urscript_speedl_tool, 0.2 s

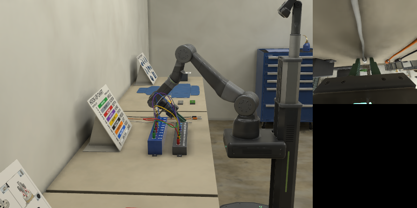R 155 672 2168, 76 64 -12, 16 0 99, 28. Base. Camera 1487, -1 25 97, 100 2 0

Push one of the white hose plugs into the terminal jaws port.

speedl(in_tool([0.000, 0.000, 0.000, 0.00, 0.02, 0.00]), a=5)
rq_move(255)
set_base([0.000, 0.000, 0.00])
